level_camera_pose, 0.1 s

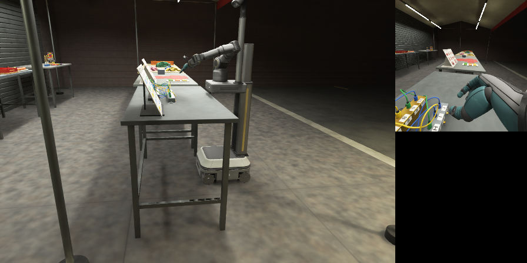R -135 176 2163, -69 70 17, 8 -16 98, 13, tips 13 21 104, 13 57 105, 6 36 63. Base. Camera 1203, 1 31 95, 100 -2 0
R466544791431570517508484598013t500500500i500500500m500500500 B500500500

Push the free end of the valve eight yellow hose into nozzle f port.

R467545792431570517508484598013t501500500i500501500
